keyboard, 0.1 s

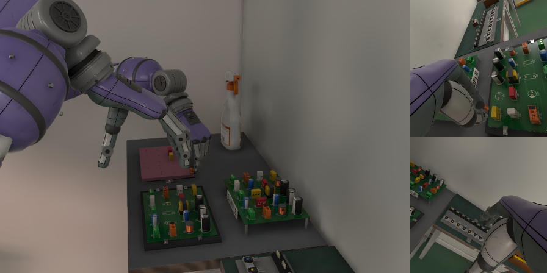R -95 261 576, 0 100 0, 99 0 15, 96, tips 15 -12 123, 21 106 124, 4 106 125, -13 107 122. L -35 458 963, 1 100 -1, -65 1 76, 4, tips 15 -34 124, 16 -60 125, 7 -45 63, -10 -42 56. Base. Camera 546, 0 37 93, 100 1 0

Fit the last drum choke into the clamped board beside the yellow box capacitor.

L> d2 f4 s12 x4
